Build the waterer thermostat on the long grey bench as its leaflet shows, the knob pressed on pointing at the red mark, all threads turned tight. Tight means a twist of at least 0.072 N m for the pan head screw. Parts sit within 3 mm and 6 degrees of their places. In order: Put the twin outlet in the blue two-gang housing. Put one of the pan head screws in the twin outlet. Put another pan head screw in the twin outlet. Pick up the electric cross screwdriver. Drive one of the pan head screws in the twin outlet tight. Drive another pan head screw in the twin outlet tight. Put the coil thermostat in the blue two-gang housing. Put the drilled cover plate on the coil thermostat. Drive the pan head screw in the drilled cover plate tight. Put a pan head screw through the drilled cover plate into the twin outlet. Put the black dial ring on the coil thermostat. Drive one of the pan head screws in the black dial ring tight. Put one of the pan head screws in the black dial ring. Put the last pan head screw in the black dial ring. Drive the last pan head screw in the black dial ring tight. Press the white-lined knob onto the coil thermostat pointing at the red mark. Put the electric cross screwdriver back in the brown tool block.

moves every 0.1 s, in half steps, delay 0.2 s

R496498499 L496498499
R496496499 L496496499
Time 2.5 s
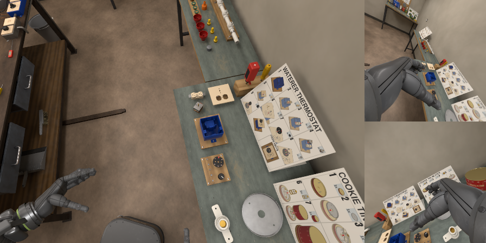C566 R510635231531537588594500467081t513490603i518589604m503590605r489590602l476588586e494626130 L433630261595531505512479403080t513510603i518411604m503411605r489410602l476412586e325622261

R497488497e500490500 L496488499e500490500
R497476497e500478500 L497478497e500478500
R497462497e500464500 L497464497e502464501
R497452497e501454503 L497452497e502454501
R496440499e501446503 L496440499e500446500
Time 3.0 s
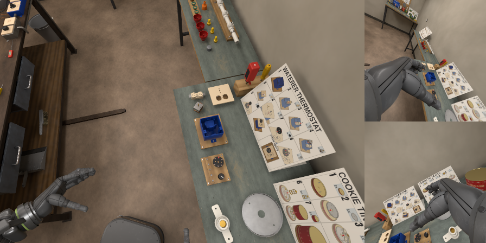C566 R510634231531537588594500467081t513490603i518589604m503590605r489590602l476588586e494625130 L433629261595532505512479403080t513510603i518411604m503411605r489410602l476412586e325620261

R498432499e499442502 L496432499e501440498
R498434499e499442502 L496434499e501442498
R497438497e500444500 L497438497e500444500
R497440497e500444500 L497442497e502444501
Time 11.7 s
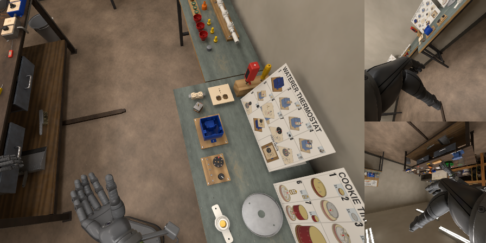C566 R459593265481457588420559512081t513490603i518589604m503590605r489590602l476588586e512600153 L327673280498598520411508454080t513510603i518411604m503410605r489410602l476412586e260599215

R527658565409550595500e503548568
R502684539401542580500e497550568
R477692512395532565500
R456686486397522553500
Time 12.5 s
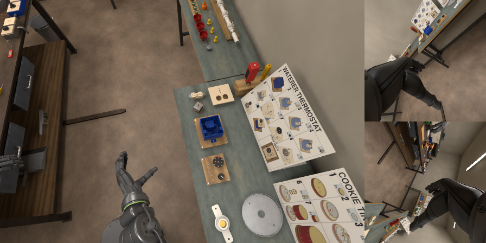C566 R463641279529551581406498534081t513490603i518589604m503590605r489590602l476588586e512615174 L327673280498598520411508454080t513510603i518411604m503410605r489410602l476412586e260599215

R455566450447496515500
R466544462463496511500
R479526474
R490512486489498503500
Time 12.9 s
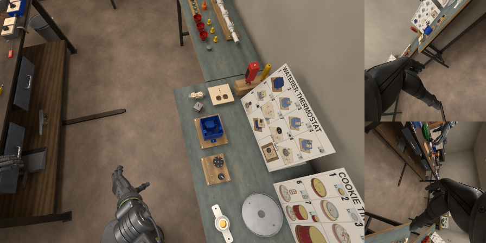C566 R453660269519583553406500534081t513490603i518589604m503590605r489590602l476588586e511618180 L327673280498598520411508454080t513510603i518411604m503410605r489410602l476412586e260599215

hold
hold
hold
hold
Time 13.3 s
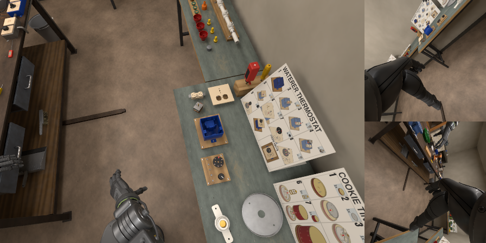C566 R451662267517587547406500533081t513490603i518589604m503590605r489590602l476588586e511619181 L327673280498598520411508454080t513510603i518411604m503410605r489410602l476412586e260599215

hold
R501498496
R502498494
hold
R499498496
hold
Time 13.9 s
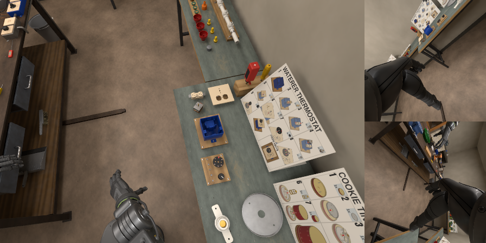C566 R451662267517587547406500533081t513490603i518589604m503590605r489590602l476588586e511619181 L327673280498598520411508454080t513510603i518411604m503410605r489410602l476412586e260599215

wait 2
B501501498
B505503493
B511507485
B518510475
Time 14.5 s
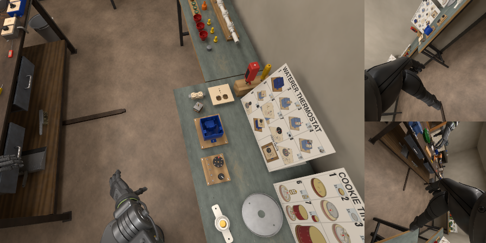C566 R451662266517587547406500533081t513490603i518589604m503590605r489590602l476588586e511619181 L327673281498598520411508455080t513510603i518411604m503410605r489410602l476412586e260599215

B524514466
B530517458
B536521450
B541523443
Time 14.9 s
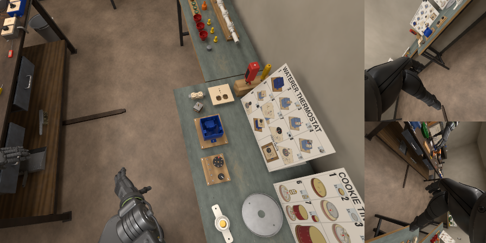C566 R456662269520587546408500540081t513490603i518589604m503590605r489590602l476588586e510619180 L333673291500598521408508461080t513510603i518411604m503410605r489410602l476412586e262599231

B546525437
B550527431
B553529426
B556530422
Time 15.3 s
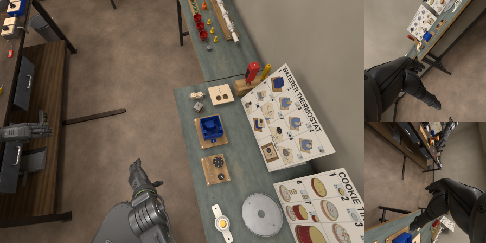C566 R467662274527587542416500554081t513490603i518589604m503590605r489590602l476588586e506619178 L350673317503598520403508476080t513510603i518411604m503410605r489410602l476412586e270599269

B559531419
B561532417
B561532416
B561532416
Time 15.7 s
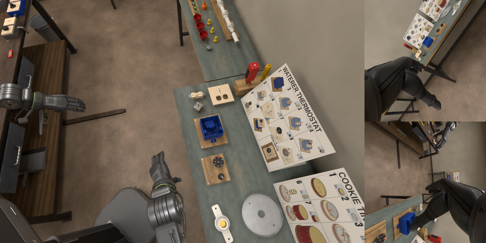C566 R484662279536587535430500572081t513490603i518589604m503590605r489590602l476588586e500619176 L380673346507598519400508499080t513510603i518411604m503410605r489410602l476412586e291599317

B561531417
B559531419
B557530422
B554529426
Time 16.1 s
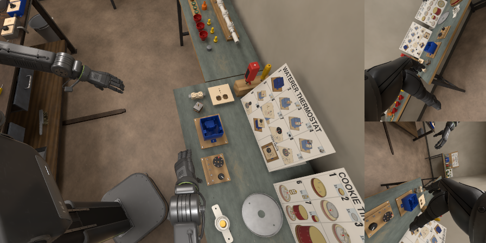C566 R502662279543587526448500585081t513490603i518589604m503590605r489590602l476588586e494619175 L414674368511598517402508521080t513510603i518411604m503410605r489410602l476412586e327599364

B550527431
B545525436
B541523442
B536520450
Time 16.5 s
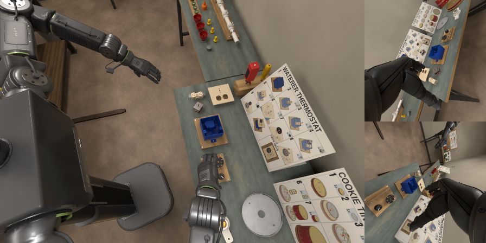C566 R522662275548587514471500596081t513490603i518589604m503590605r489590602l476588586e488619175 L459674383515598513411508544080t513510603i518411604m503410605r489410602l476412586e367599396

B531517458
B525514466
B518511474
B511507483
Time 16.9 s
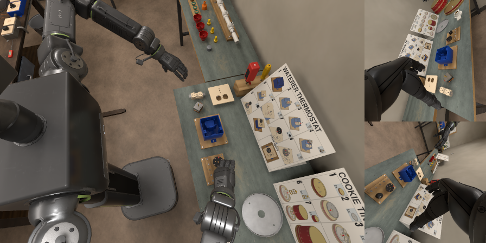C566 R533662269549587507485500599081t513490603i518589604m503590605r489590602l476588586e484619176 L487674385517598511418508557080t513510603i518411604m503410605r489410602l476412586e398599413

B505503492
hold
hold
hold
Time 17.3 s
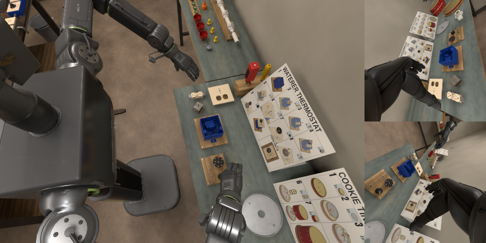C566 R536662267550587504491500600081t513490603i518589604m503590605r489590602l476588586e483619176 L498674385517598510422508562080t513510603i518411604m503410605r489410602l476412586e410598418

hold
hold
hold
hold
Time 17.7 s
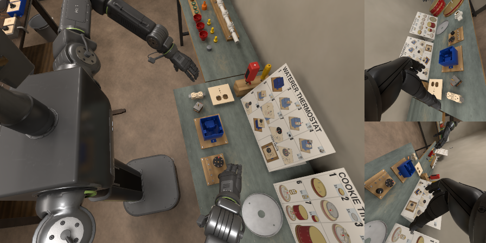C566 R536662266550587504491500600081t513490603i518589604m503590605r489590602l476588586e483619176 L497673385518598510422508562080t513510603i518411604m503410605r489410602l476412586e410599418

hold
hold
hold
hold
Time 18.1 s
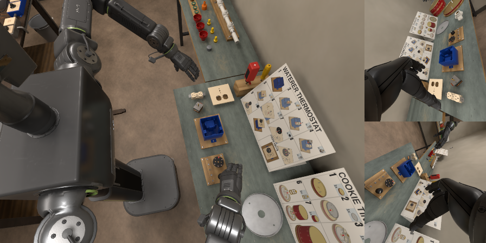C566 R536662266550587504491500600081t513490603i518589604m503590605r490590602l476588586e483619176 L497673385518598510422508562080t513510603i518411604m503410605r489410602l476412586e410599418

hold
B505496503
B514489507
B521483511
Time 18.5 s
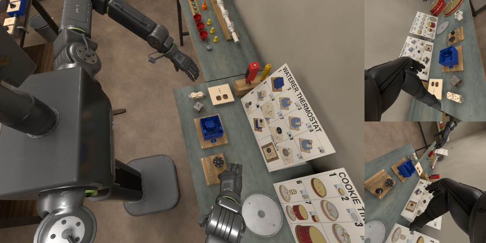C566 R536662266550587504491500600081t513490603i518589604m503590605r489590602l476588586e483619176 L497674385517598510422508562080t513510603i518411604m503410605r489410602l476412586e410599418

B520484510
hold
hold
hold
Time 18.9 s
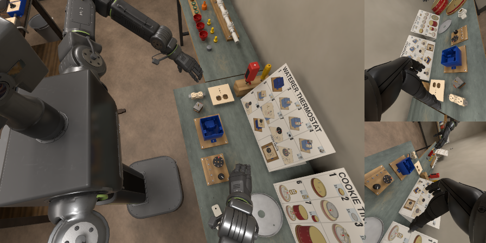C566 R545662265550587506488500599081t513490603i518589604m503590605r489590602l476588586e494619174 L503673383517598510420508560080t513510603i518411604m503410605r489410602l476412586e415599414

hold
hold
hold
hold
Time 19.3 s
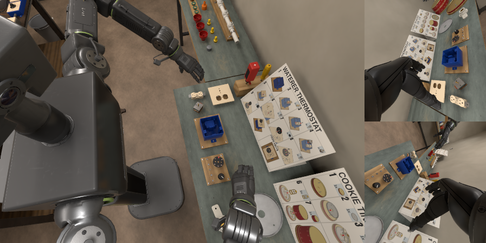C566 R544662265550586506488500599081t513490603i518589604m503590605r490590602l476588586e494619174 L502673383518598510420508560080t513510603i518411604m503410605r489410602l476412586e414598413

hold
hold
hold
hold
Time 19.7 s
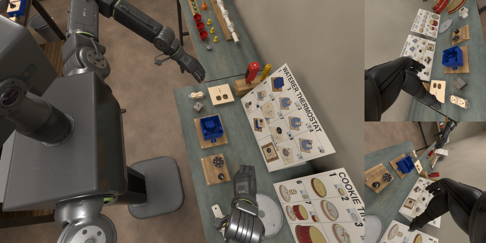C566 R546663265549587506488500599081t513490603i518589604m503590605r489590602l476588586e495619174 L504674383517598511420507560080t513510603i518411604m503410605r489410602l476412586e415599414

hold
hold
hold
hold
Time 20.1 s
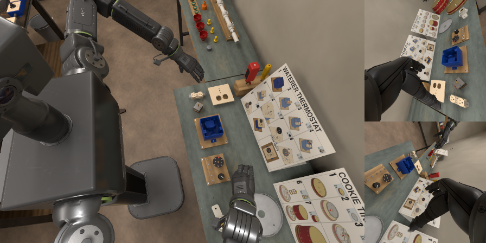C566 R545662265550587506488500599081t513490603i518589604m503590605r489590602l476588586e495619174 L503673383517598511420508560080t513510603i518411604m503410605r489410602l476412586e415599414

Li501500500r500507501l500501501
Lm501500500r500532497l501517506
Li502500500m502500500r501553476l505544499
Lr502547460l506553476
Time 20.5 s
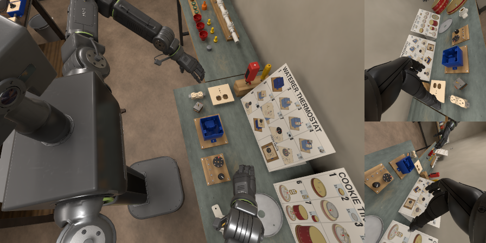C566 R545662265550587506488500599081t513490603i518589604m503590605r489590602l476588586e495619174 L503673383517598511420508560080t513510603i518411604m503410605r489411602l476412586e415599414

Lr502525458l504537460
Lr501505475
Lr500500493l500499485
Lr500500498l500499496
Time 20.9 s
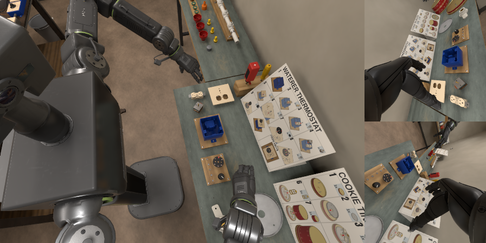C566 R545662265550587506488500599081t513490603i518589604m503590605r489590602l476588586e495619174 L503673383517598511420508560080t513510603i520411604m505411605r491466566l482467568e415599414

L497504501500502500500t500495501i500508501m500506500r500500498l501500497
L499512504499508502500t500489501i500514501m500511500
L499530508501516504500t500489501i500514501m500512500
L502550513499526508500t500487500i500511500m500512500
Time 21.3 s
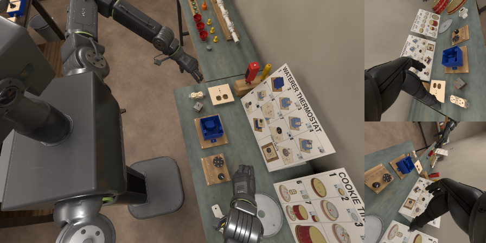C566 R545662265550587506488500599081t513490603i518589604m503590605r489590602l476588586e495619174 L503674383517598511420508560080t513510603i520413605m505412605r492466557l482467551e415599414

L502568520499536510500t500490500i500504500m500510500
L503578522499542510500t500495500i500504500m500505500
L505582525499546510500t500495500
L505584525497546510500t501482498i500509499m500507499r500500498l500499499
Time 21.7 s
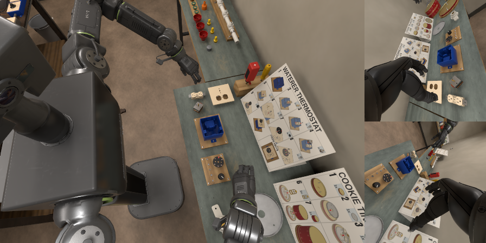C566 R545662265550587506488500599081t513490603i518589604m503590605r489590602l476588586e495619174 L504680385515599508428505569055t513495604i520428606m505427605r492466556l483467550e418604414

L503584524497548510500t500496500i500501500m500502500r500500499l500499500
L503586522499548510500t500502500l500500501
L503586522498548512500r500500501
L505586525500546513500
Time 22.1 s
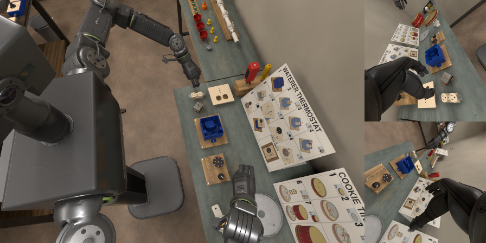C566 R545662265550587506488500599081t513490603i518589604m503590605r489590602l476588586e495619174 L504694389510599504447502585036t513483604i520434605m505432605r492466555l482467549e425615414

L505582523501544511500
L504576520501542511500
L503562516499534508500
L503546511500526506500
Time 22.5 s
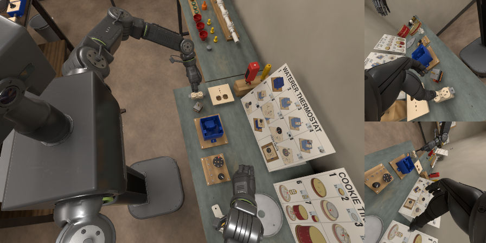C566 R545662265550587506488500599081t513490603i518589604m503590605r489590602l476588586e495619174 L505708393504600500471501596047t513491604i520431606m505431605r492466556l482467550e435628411

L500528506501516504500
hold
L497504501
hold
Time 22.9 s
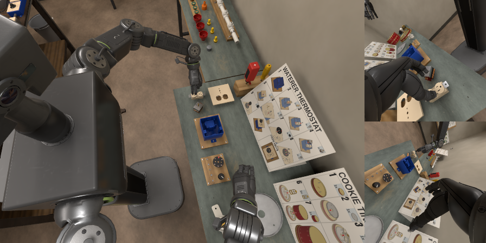C566 R545662265550587506488500599081t513490603i518589604m503590605r489590602l476588586e495619174 L506717395500600499487501599047t513491604i520431606m505431605r492466556l482467550e443636407

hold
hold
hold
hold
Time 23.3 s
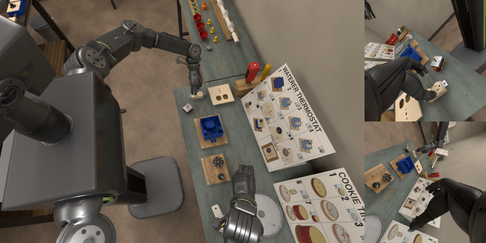C566 R545662265550587506488500599081t513490603i518589604m503590605r489590602l476588586e495619174 L506718395500600500488500599047t513491604i520431606m505431605r492466556l482467550e444636406

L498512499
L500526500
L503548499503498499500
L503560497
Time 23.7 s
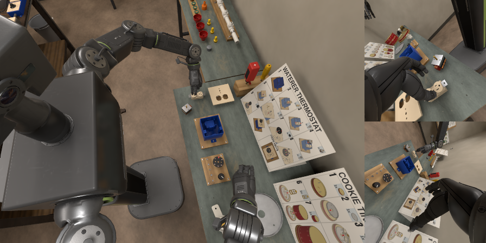C566 R545662265550587506488500599081t513490603i518589604m503590605r489590602l476588586e495619174 L506719395500600500488500599047t513491604i520431606m505431605r492466556l482467550e444636406

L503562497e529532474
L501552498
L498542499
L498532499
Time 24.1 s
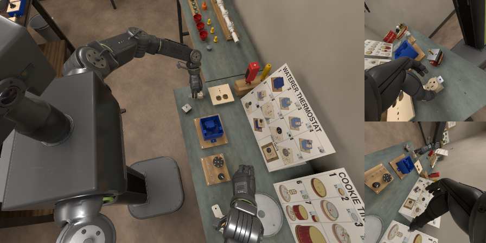C566 R545662265550587506488500599081t513490603i518589604m503590605r489590602l476588586e495619174 L507728395500600500487500599047t513491604i520431606m505431605r492466556l482467550e448642402

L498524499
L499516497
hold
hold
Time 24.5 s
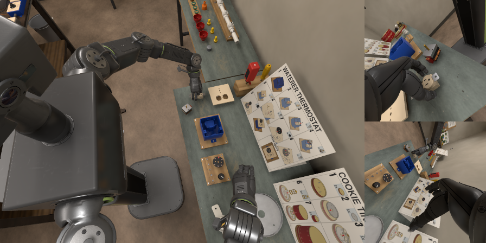C566 R545662265550587506488500599081t513490603i518589604m503590605r489590602l476588586e495619174 L507733395500600501487500599047t513491604i520431606m505431605r492466556l482467550e451645399

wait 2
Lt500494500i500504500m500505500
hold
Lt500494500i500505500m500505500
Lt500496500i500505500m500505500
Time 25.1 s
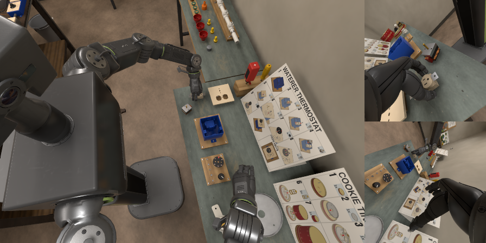C566 R545662265550587506488500599081t513490603i518589604m503590605r489590602l476588586e495619174 L507734395500600501487499599046t513490604i520431606m505431605r492466556l482467550e451646399

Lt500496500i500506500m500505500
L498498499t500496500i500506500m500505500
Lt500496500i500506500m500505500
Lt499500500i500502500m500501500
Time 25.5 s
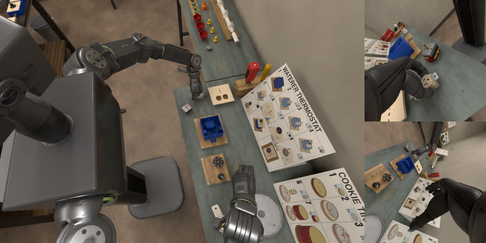C566 R545662265550587506488500599081t513490603i518589604m503590605r489590602l476588586e495619174 L507734395500600501487499599033t513484604i520438606m505438605r492466556l482467550e451646399

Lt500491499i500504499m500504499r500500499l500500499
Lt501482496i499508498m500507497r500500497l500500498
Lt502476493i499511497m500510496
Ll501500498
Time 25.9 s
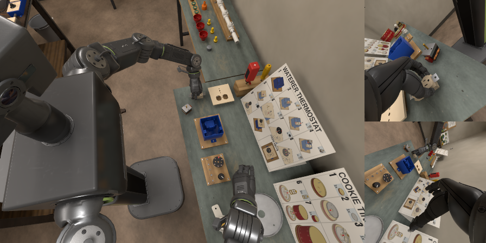C566 R545662265550587506488500599081t513490603i518589604m503590605r489590602l476588586e495619174 L507734395500600501487499599030t512483605i520441606m505440606r492466556l482467550e451646399

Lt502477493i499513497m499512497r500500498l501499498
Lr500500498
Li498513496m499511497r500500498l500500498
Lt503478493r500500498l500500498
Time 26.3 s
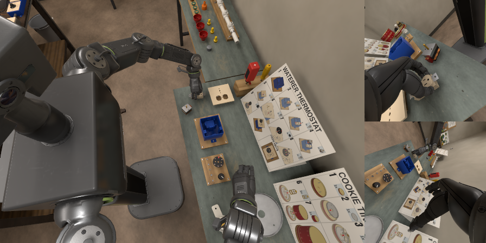C566 R545662265550587506488500599081t513490603i518589604m503590605r489590602l476588586e495619174 L507734395500600501487499599026t513480604i520441606m506442604r492467553l482467548e451645399

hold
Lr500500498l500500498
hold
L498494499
